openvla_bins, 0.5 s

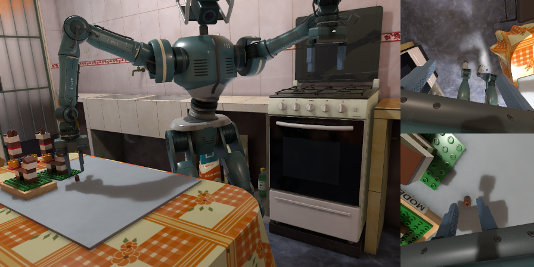R -465 133 1108, 6 97 23, 91 -15 39, 33. L 403 -213 948, 6 97 23, -93 14 -35, 110. Base. Camera 411, -6 -97 -23

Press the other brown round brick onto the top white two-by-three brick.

128 144 133 128 128 128 77 128 128 128 128 128 128 255 128 128 128
